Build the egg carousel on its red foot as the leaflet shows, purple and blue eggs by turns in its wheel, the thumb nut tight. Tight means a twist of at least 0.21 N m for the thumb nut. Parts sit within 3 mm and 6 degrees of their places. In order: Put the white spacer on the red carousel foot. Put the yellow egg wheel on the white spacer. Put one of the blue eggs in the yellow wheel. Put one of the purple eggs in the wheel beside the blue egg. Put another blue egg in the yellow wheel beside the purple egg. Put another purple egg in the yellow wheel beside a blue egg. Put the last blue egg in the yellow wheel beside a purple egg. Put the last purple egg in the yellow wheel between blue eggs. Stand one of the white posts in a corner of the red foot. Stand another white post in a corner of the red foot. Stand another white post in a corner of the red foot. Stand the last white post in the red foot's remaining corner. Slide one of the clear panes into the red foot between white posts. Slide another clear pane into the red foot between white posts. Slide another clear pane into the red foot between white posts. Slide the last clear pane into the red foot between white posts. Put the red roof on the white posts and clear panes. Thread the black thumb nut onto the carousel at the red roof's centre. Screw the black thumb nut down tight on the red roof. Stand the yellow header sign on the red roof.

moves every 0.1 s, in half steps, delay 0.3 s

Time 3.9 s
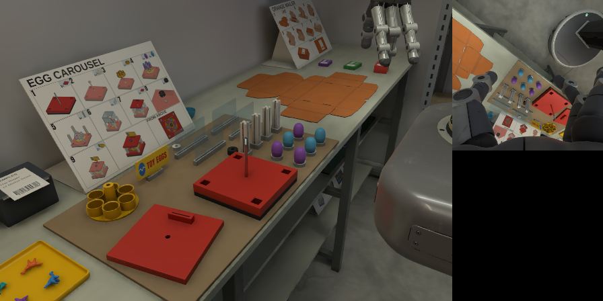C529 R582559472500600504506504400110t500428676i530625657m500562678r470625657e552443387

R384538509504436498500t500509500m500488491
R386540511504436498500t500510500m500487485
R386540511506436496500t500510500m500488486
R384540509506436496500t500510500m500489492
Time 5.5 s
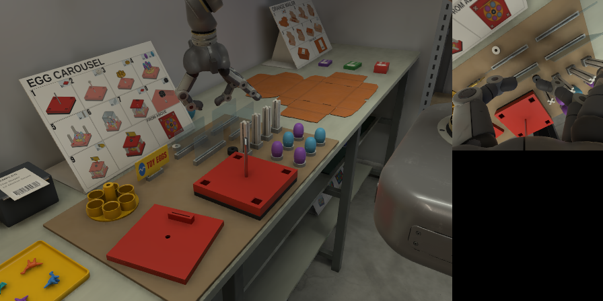C529 R480594481500599515591494540033t500468659i530625657m500524660r470625657e520469398

R448516507504480498500
R468510504502490500500
R484504501502496502500
hold
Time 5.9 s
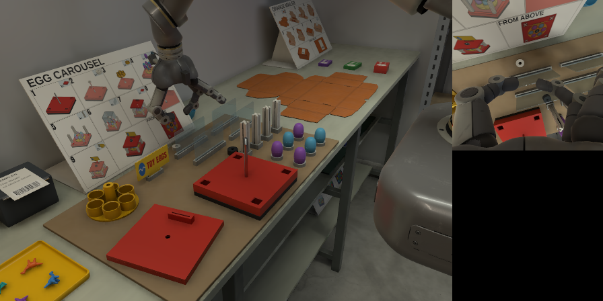C529 R461601482500599517577489563030t500472658i530625657m500525660r470625657e513482402

hold
R500500502
hold
R500514500
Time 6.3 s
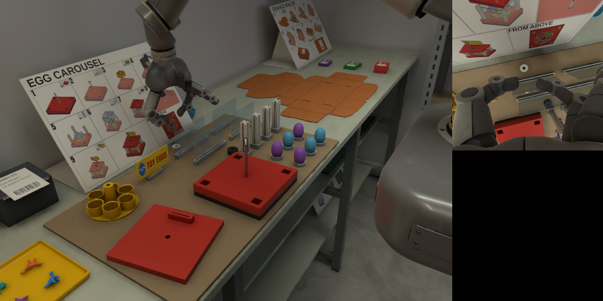C529 R458602483499598518575489566030t500473658i530625657m500525660r470625657e511485402

R502538500
R502560500
R500570500
R500564500500500500500
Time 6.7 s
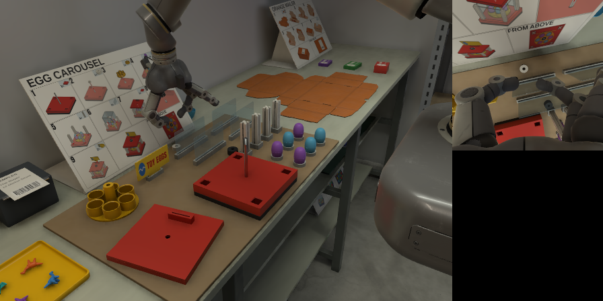C529 R458604483499598518575489565030t500473658i530625657m500525660r470625657e511486402

R500550500
R500536500
R500526500
R502518500
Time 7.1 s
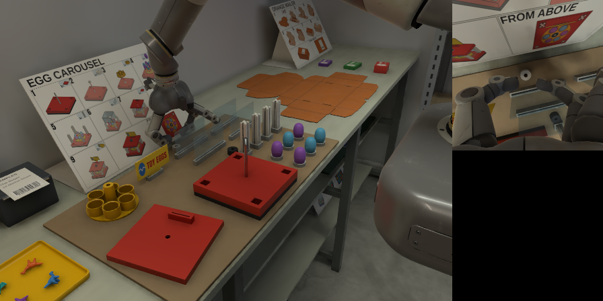C529 R458618483500598518575489565030t500473658i530625657m500525660r470625657e508494405

hold
hold
hold
R500500500t500504500m500495500
